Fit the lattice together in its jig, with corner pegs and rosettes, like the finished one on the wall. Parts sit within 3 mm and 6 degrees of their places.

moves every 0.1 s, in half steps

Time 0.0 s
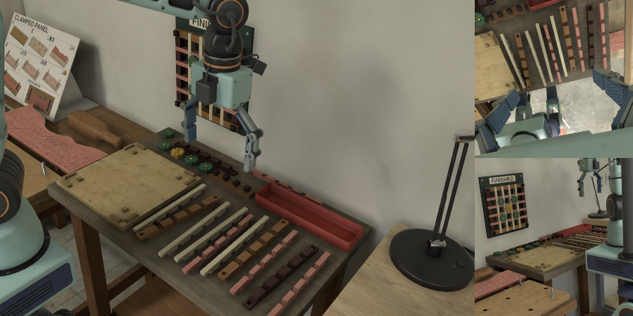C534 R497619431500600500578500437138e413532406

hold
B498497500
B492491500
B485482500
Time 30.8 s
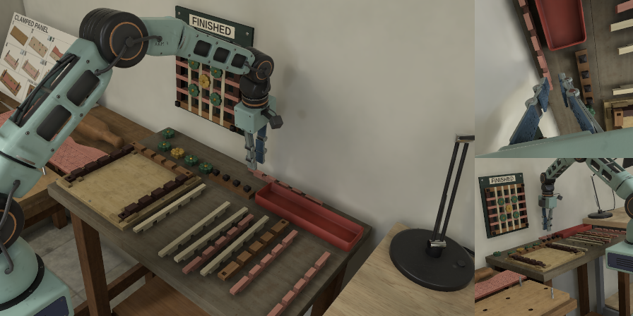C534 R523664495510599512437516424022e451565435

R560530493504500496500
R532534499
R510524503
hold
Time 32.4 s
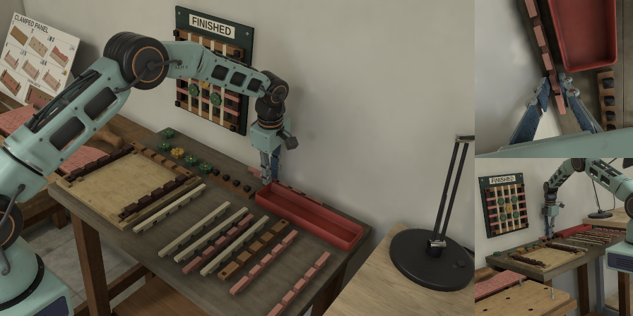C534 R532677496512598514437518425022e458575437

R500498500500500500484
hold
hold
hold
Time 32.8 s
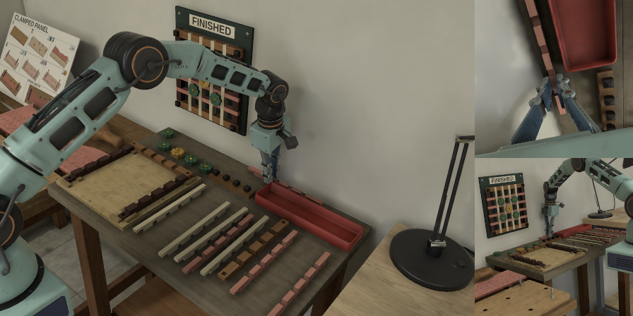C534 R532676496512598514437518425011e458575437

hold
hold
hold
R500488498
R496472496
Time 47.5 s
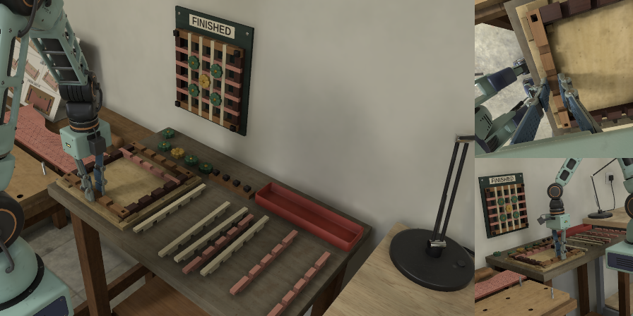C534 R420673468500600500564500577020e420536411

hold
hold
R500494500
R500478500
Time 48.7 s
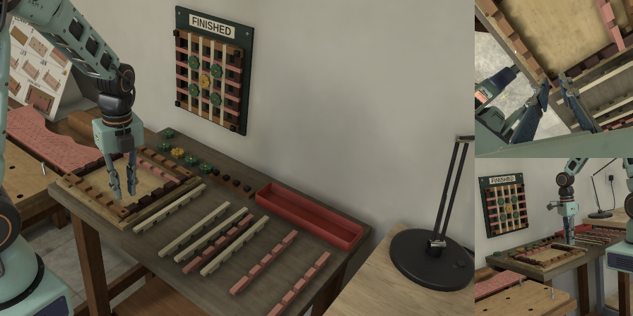C534 R441664459500600500584500554022e417533399

R583500463500536498500
R583500463500536498500
R585500461500536498500
R583500461498536500500
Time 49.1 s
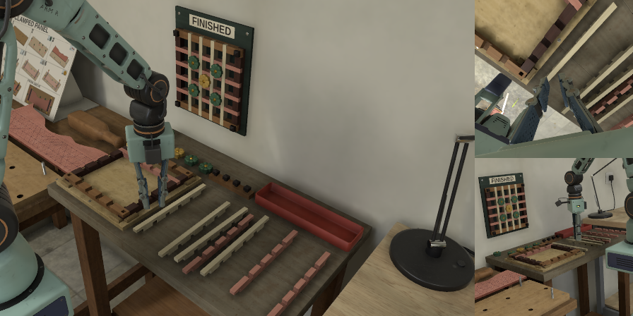C534 R462663449500600501597500525022e422534398

R583500461498536500500
R581500463500536498500
R581500463500536498500
R583500461500536498500
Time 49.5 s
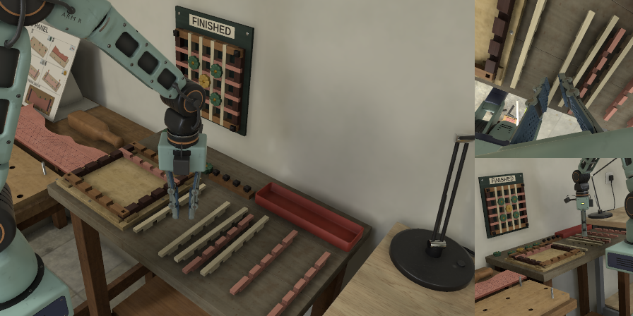C534 R480663441500600500600500498022e429536398

R585500461500536498500
R583500461500536498500e544516494
R583500461498536498500
R585500461500536498500
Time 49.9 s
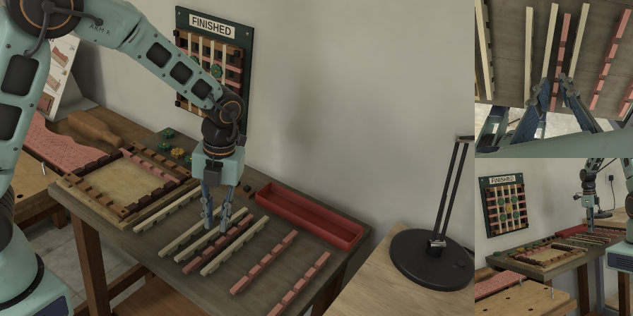C534 R499664432500600500595500470022e439539397

R583500463500534500500
R583500463500536500500
R579506465500534498500
R571516466500530498500
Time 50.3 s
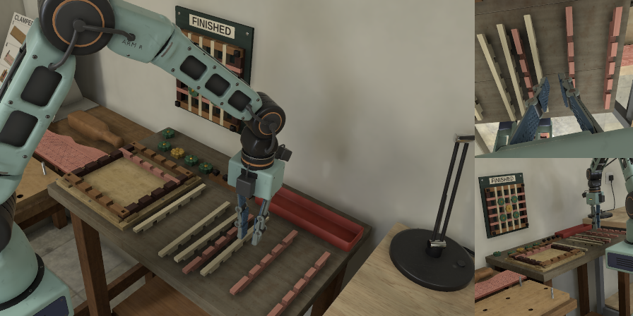C534 R517664424500600500584500446022e449544397

R556526473500524498500
R531532485500514498500
R510526497
R502514500
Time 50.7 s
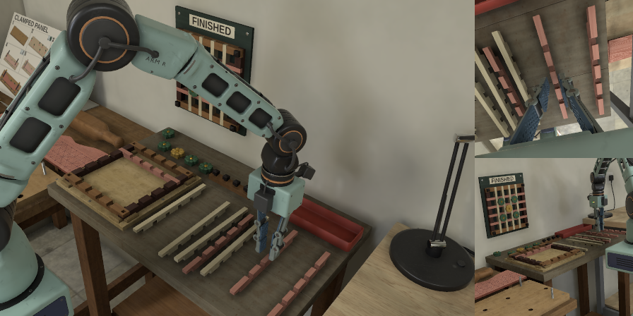C534 R525670420500600500577500437022e456549398

hold
hold
R500508500
R500518500
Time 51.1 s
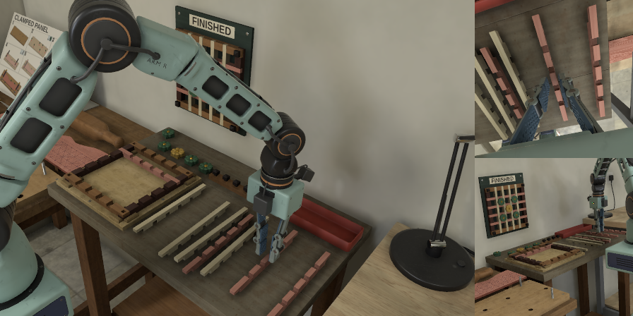C534 R525672420500600500578500437022e456549398

R500522500
R498522500
R500520500
R500516500
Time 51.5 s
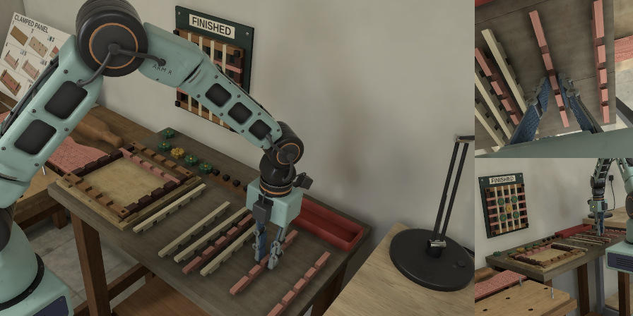C534 R525676420500600500578499437022e458551399

R500508500
hold
R500500500500500500484
hold
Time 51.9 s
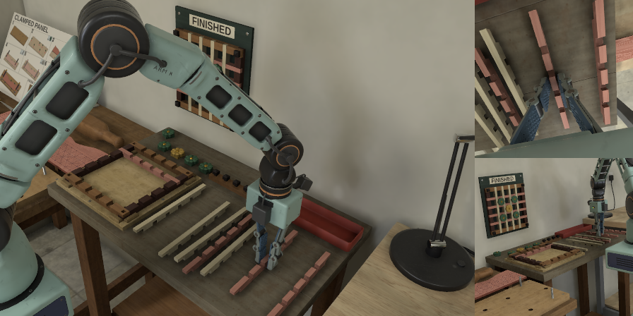C534 R525677420500600500578499437014e459552399

hold
hold
hold
hold
R500498500
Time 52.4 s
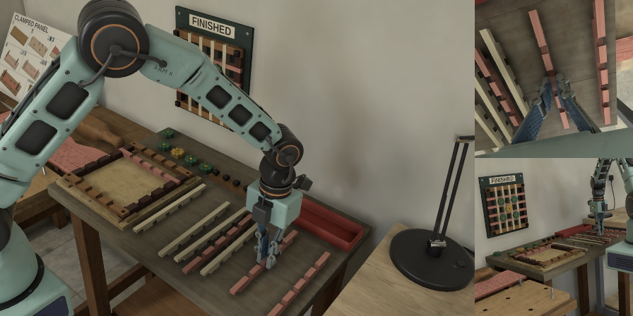C534 R525677420500600500578499437011e459552399

R500484500
R498466502
R489444511500494500500
R476436522500486500500
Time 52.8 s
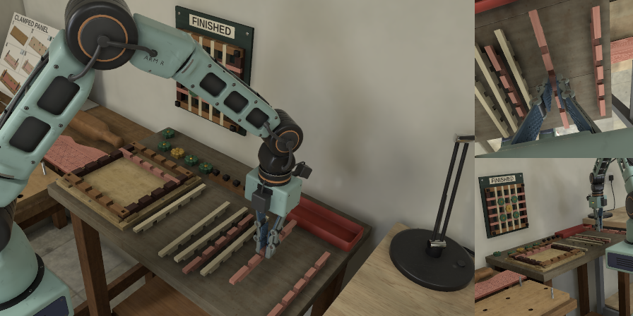C534 R523668422501600500580499439011e455549398

R455454538498476500500
R438482554498468502500
R433498560500464502500
R433500560500464500500
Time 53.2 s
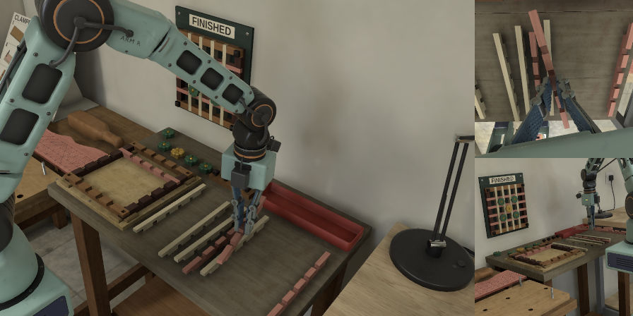C534 R510664433501600499592499460011e446543400

R435500558500466500500
R433500560500464502500
R433500558500464502500
R433500558500464502500
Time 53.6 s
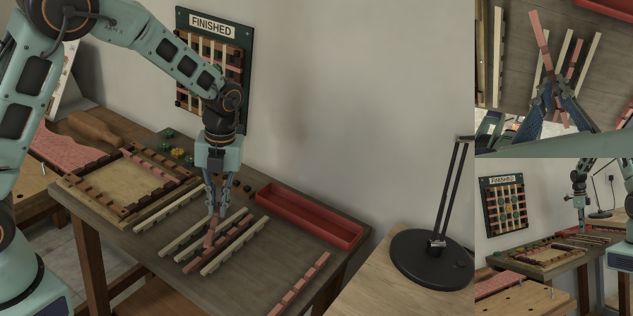C534 R495664446501600499599499487011e440541402

R435500558500464502500
R435500558500466500500
R433500560502464500500
R431500560502464502500
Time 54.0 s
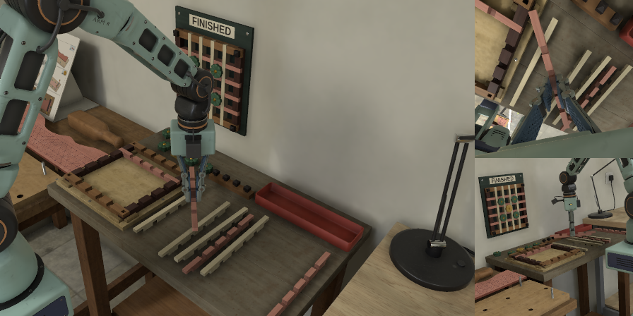C534 R480664459501600500599499514011e436540405

R433500558500464502500
R435500558500464500500
R433500560500464500500
R433500560500464502500
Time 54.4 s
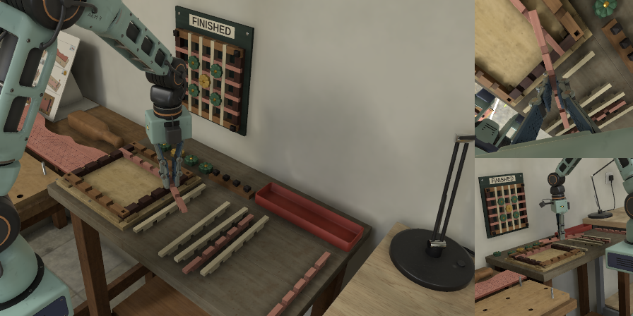C534 R465664472501600499591500541011e433540409

R433500560502466502500
R433500558502464500500
R433500558500464500500
R435500558500466502500
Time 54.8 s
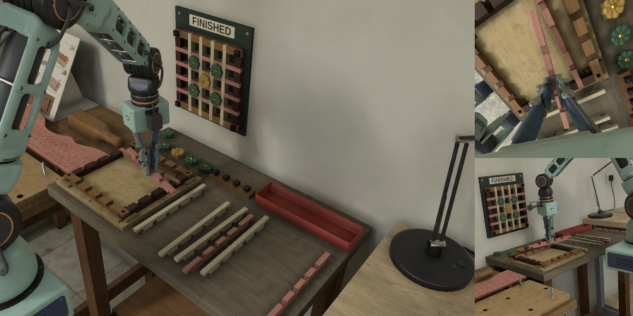C534 R450664485500600499577500564011e432541415

R439502556500468502500
R446506549502470500500
R465516531502480500500
R485524513502492500500
